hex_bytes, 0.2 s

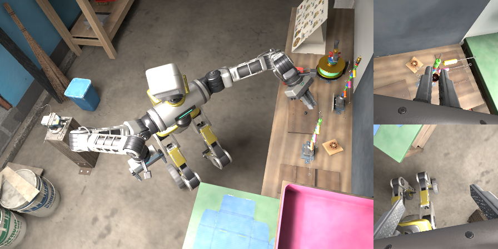R -340 1034 452, 0 100 0, -83 0 -56, 110. L 320 1018 673, 52 71 -47, -67 0 -74, 12. Base. Camera 1388, -16 84 52, 98 19 0

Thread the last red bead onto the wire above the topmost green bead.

80080080080080080000093E8528DE899817740EB6800800800
